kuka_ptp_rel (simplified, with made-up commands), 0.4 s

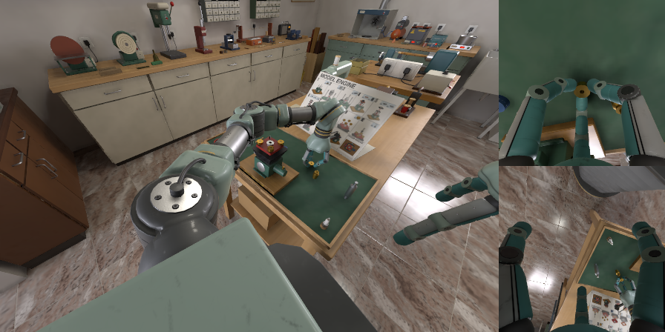R joints 111 14 -77 104 -110 127 140, 383 -3 292, 0 0 -100, 0 100 0, 142, tips 0 -82 147, 71 41 147, -71 41 147. L joints 78 47 -77 73 -135 110 -78, 575 380 33, 0 0 -100, 40 -91 0, 18, tips 0 17 146, 14 -8 146, -15 -9 147. Torso joints 280. Base. Head 59 45. Camera 69 72 538, 37 61 -71, 85 -52 0

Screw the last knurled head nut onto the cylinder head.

R: PTP_REL {A1 -0.10, A2 0.01, A3 -0.03, A4 0.06, A5 -0.05, A6 -0.06, A7 0.05}
L: PTP_REL {A1 -0.36, A2 3.29, A3 5.74, A4 4.92, A5 -5.18, A6 8.33, A7 24.13}
L: GRIP(3.4)
